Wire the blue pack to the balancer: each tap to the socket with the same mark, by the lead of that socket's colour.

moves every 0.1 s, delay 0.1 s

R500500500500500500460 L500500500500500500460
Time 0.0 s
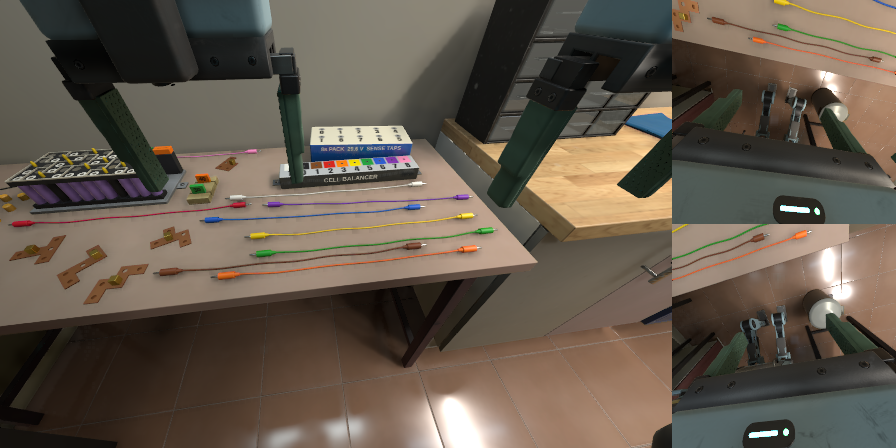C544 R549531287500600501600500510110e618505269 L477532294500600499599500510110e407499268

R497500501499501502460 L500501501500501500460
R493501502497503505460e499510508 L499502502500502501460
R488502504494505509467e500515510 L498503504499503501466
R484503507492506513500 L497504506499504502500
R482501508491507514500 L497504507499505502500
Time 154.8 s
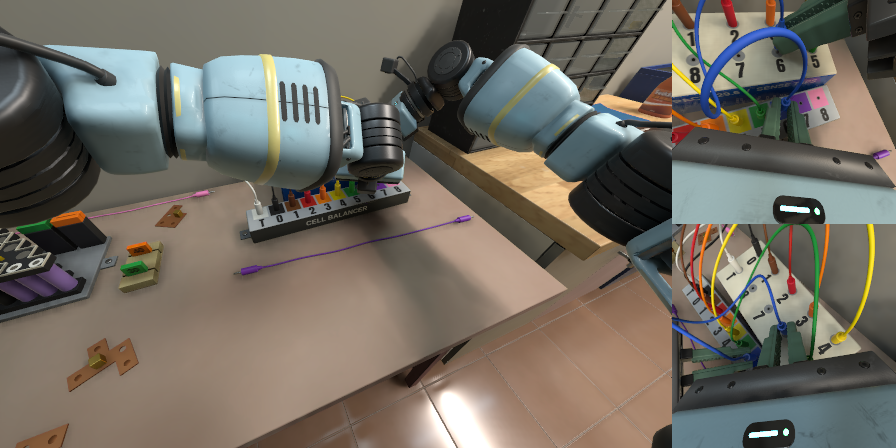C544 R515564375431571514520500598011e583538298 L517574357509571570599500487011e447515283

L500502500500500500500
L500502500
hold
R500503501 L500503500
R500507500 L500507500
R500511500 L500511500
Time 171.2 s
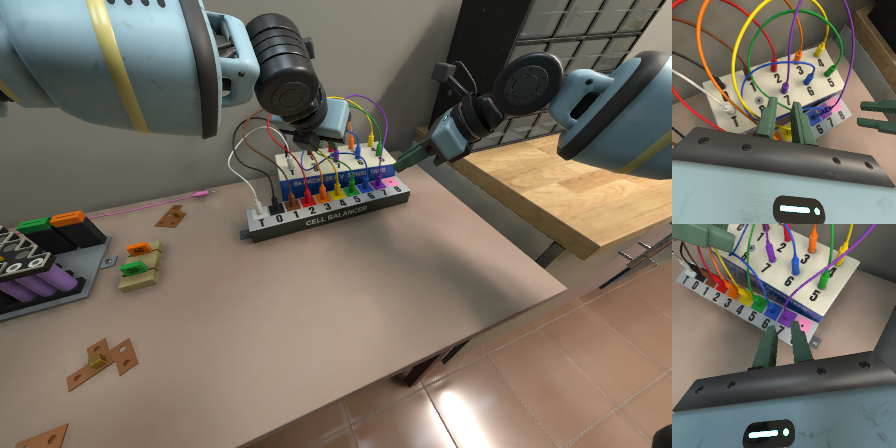C544 R533560354444575534548496588020e617533281 L497554359522572566594502467020e423505277

R510470488499490483524 L485476467496509506540e473503493
R511474491499490483500 L483481469495510508500e477501492
R512479494499491483500 L482487472495511509500e480503493
R513483497499491484500 L482494475494513510500e482505494
R514487500499492485500 L481499478494514510500e485502494
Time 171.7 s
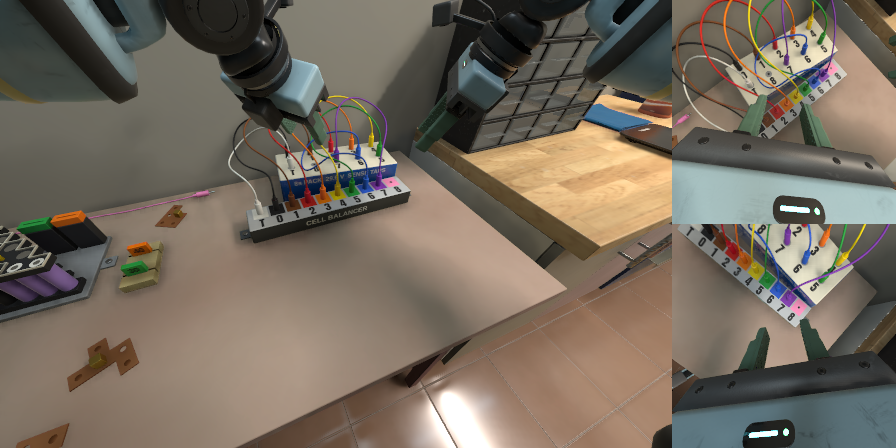C544 R539545348465590525529485595044e610520283 L488542341522579557586511450054e409506273

R514491502500492486500 L481502480494514510500
R513493503500492487500 L481504482493514511500
R513495504499493487500 L481506483493515511500
R514494505500493486500 L481505484494515511500
R513494504500493486500 L481505484494514511500
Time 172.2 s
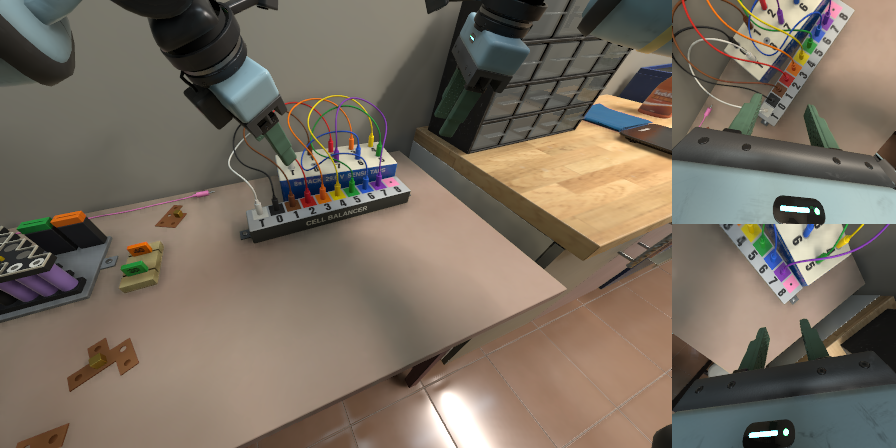C544 R547540349486597519509482598044e603514285 L478543331519589541566519427060e401507270

R513493503500493487500 L481504483494514511500
R514493504499492487500 L481505483494514511500
R514494504499493487500 L482505483494514510500
R513494504500493487500 L482505484494514510500e495497495
R513494504500493487500 L481505484494514511500
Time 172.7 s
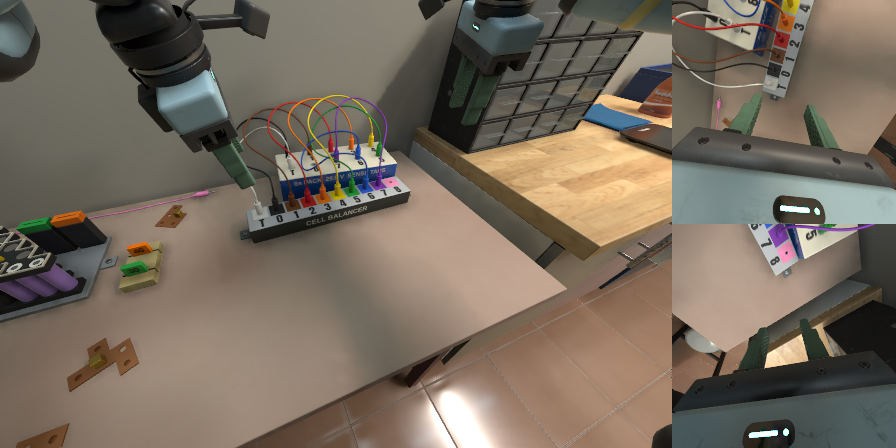C544 R554536351509598518491483598044e597509286 L467546321510596527539521410060e397508267

R513493504500492486500e491491499 L481505483494514511500
R513494504500492487500e492490499 L481505484494514511500
R513493504500493487500 L482504484494514511500
R513494504500493487500 L482504483494514511500
R513494504499493487500 L481505483494514511500
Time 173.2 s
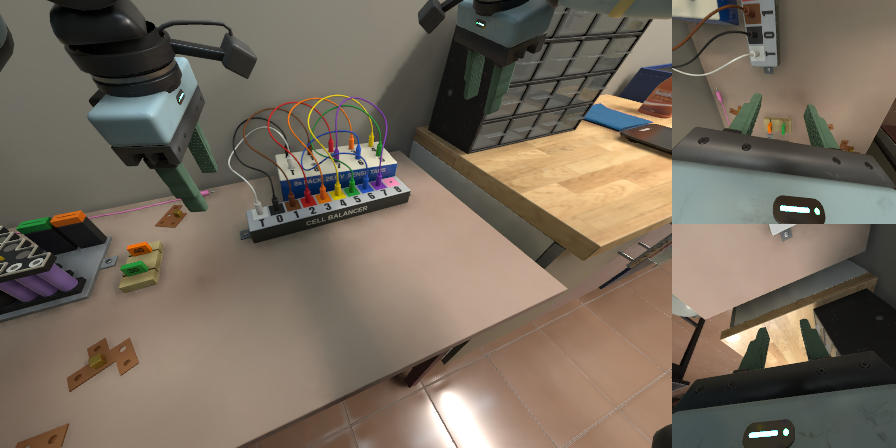C544 R562533353530593520473488595044e593505286 L457548312495599515509515402060e394507265

R513494504499493487500 L481505484494513510500
R512494504500493487500 L483505485494513510500
R511494503500493488500 L485504486494512510500
R508495502500495491500 L488503489496509507500e497498496
R506497501500497494500 L491502493497507505500e498497496
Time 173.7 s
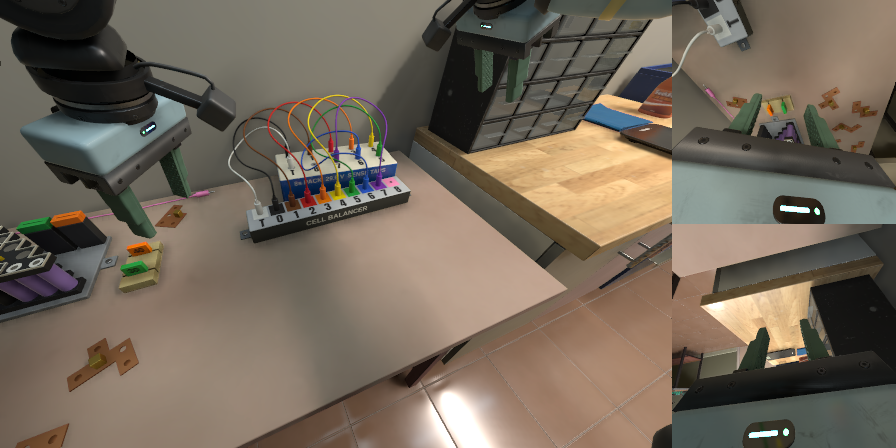C544 R568529355549584525458497591044e591503285 L447551304479597507481503402060e391508263

R503499501500498497500 L495501496
hold
hold
hold
B500501502
R500500500 B499505507
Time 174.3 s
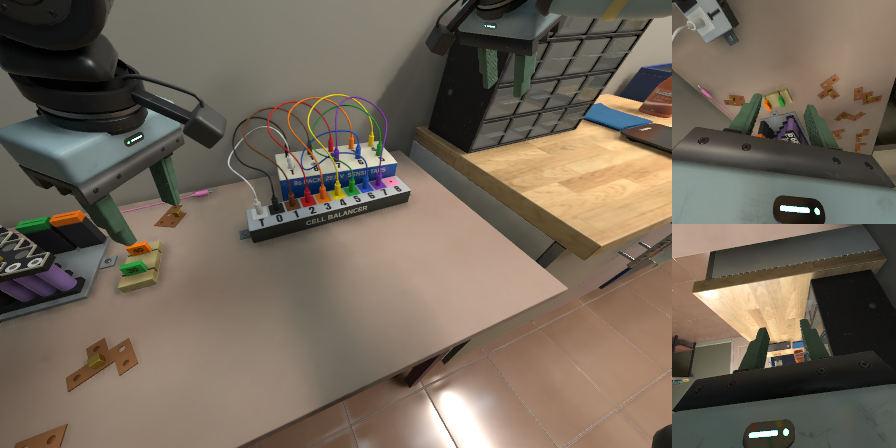C544 R570528355553581527455500589044e591502285 L445551301475597506475500403060e390507262

B499510514
B498515521
B498520527
B497524533
B496528539
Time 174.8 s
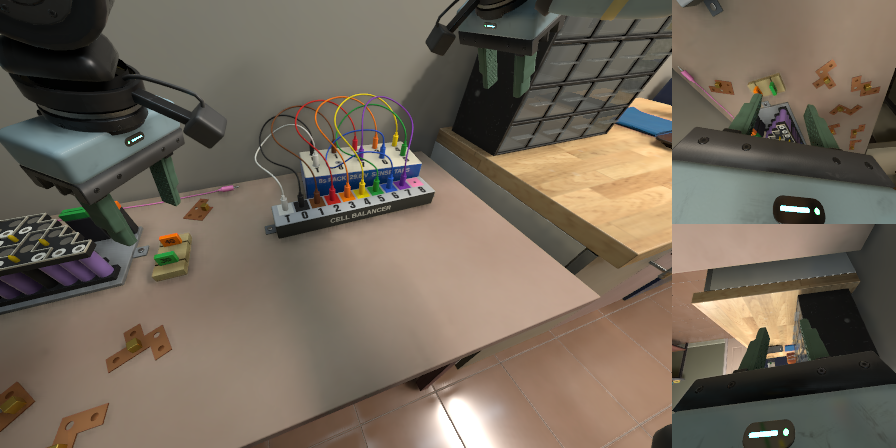C544 R570528355552581527455500589044e591502285 L445551301475597506475500403060e390507262

B496531543
B496533546
B495535549
B495536550
B495536551
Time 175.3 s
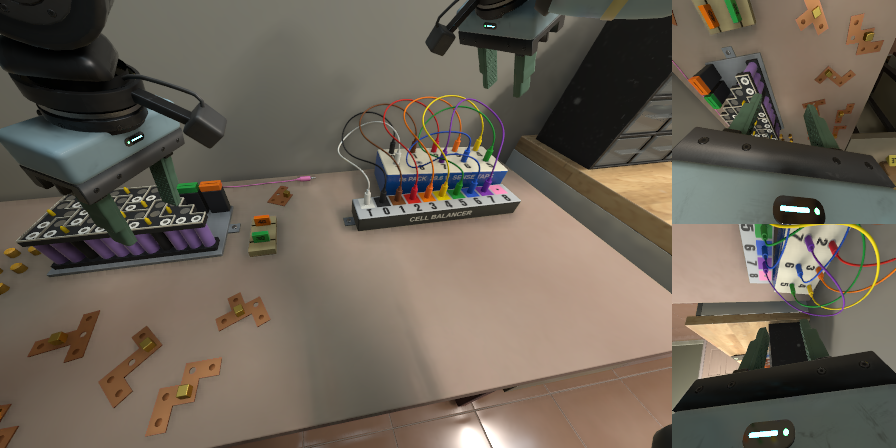C544 R570528355552581526455500589044e591502285 L445551301475597506475500403060e390507261

L500500500 B495535550
B495533548
B495532545
B496529540
B497526536
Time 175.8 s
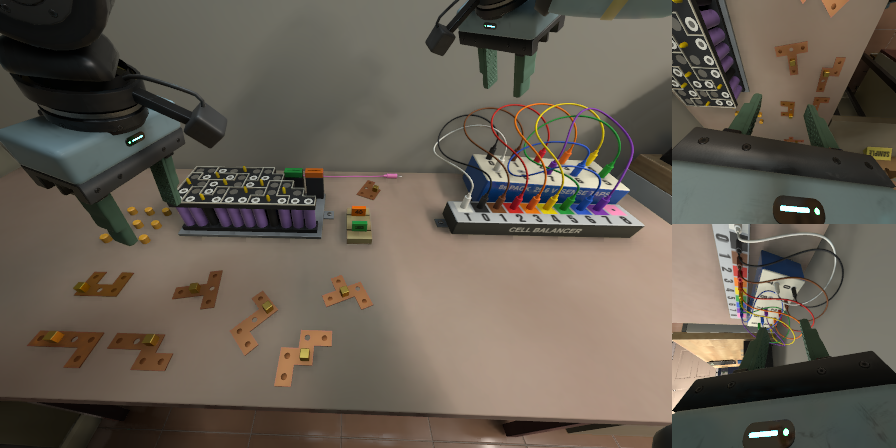C544 R570528355553581526455500589044e591502285 L445551301475597506475500403060e391507262

B497521530
B498517524
B499512517
B499507510
hold
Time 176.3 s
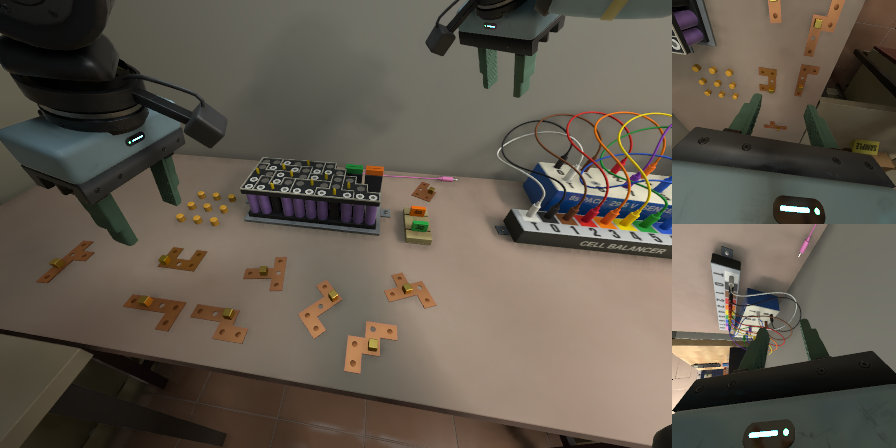C544 R570528355553581526455500589044e591502285 L445551302475597506475500403060e391507262

hold
hold
hold
hold
hold
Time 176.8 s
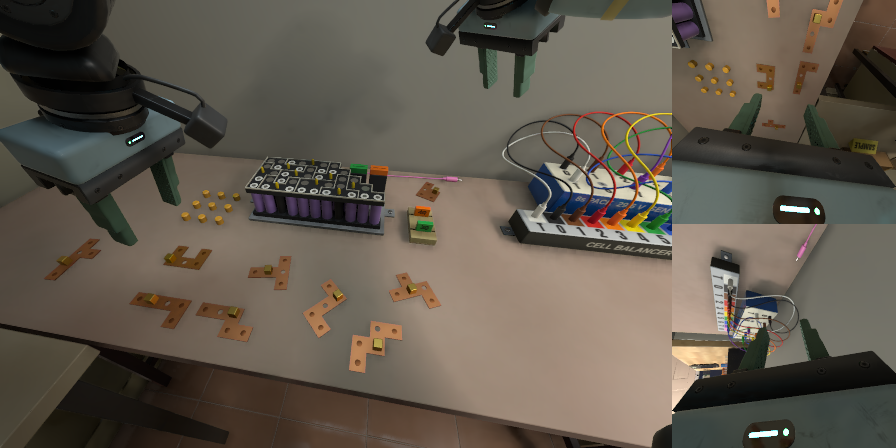C544 R570528355552581526455500589044e591502285 L445551301475597506475500403060e391507262

hold
R500509504500500500496
R501520508
R501530512
R501536515
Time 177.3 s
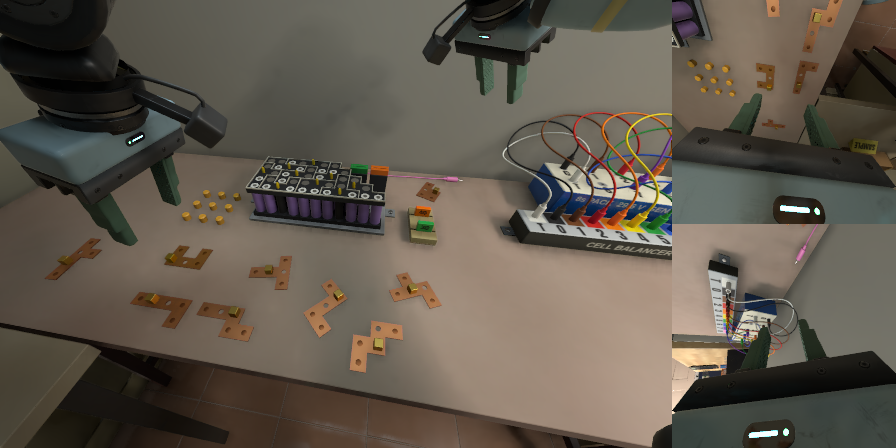C544 R570532357553581526455500589040e591504286 L445551301475597506475500403060e391507262

R501541517
R501543518e496519510
R501544518e494519510
R501543518e492519510
R501540517500500500500
